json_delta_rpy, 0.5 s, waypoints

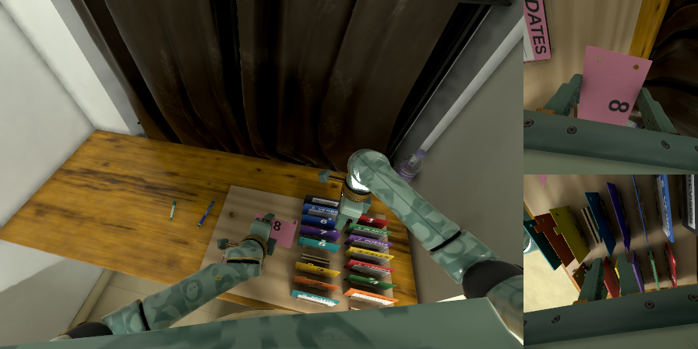R 366 -253 928, -16 9 -98, 89 -41 -19, 20. L 378 -48 885, 64 -33 -70, 64 -28 72, 75. Base. Camera 96 -6 1540, 60 -5 -80, -9 -100 0

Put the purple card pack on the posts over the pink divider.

{"right": {"position": {"x": -34.5, "y": -143.6, "z": -53.7}, "rotation": {"roll": -5.0, "pitch": -9.4, "yaw": 7.2}}, "left": {"position": {"x": -27.2, "y": 58.4, "z": -32.7}, "rotation": {"roll": 16.6, "pitch": 30.5, "yaw": 9.4}, "grip": 0.66}}
